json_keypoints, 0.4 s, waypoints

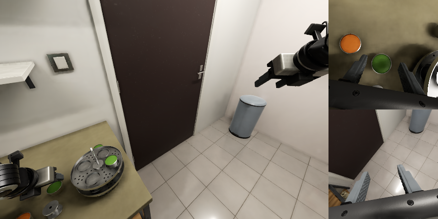R 469 -416 406, 69 -18 -71, -26 -97 0, 57. L 432 383 75, 47 16 -87, 33 -94 0, 64. Base. Camera 129 -12 546, 84 -12 -53, -14 -99 0
{"right": {"points": [386.9, -394.2, 490.4, 479.0, -378.8, 405.8, 459.2, -453.3, 405.8]}, "left": {"points": [375.7, 363.2, 179.1, 445.8, 343.2, 74.9, 417.8, 422.4, 74.8]}, "base": [0.0, 0.0, 0.000]}

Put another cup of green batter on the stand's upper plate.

{"right": {"points": [386.6, -394.3, 490.6, 478.7, -378.8, 406.0, 458.9, -453.4, 405.9]}, "left": {"points": [378.6, 364.8, 136.8, 448.9, 344.4, 32.8, 421.5, 423.8, 32.6]}}
